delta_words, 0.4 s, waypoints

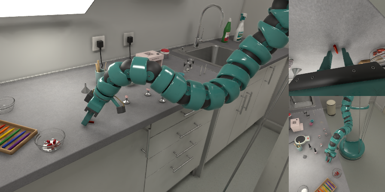R -182 482 670, -48 87 7, -15 0 -99, 32. Camera 497, 3 48 88, 100 -7 0

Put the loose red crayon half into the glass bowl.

R right 0 tipaway 0 close 25
